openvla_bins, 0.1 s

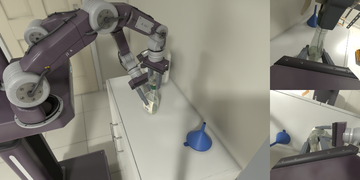R 93 -26 870, 3 77 63, -71 -43 55, 34. L 84 56 957, 49 87 -7, -79 41 -46, 50. Camera 1529, -3 -77 -64

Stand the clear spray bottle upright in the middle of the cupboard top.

128 128 128 128 128 128 153 128 128 128 128 128 128 91
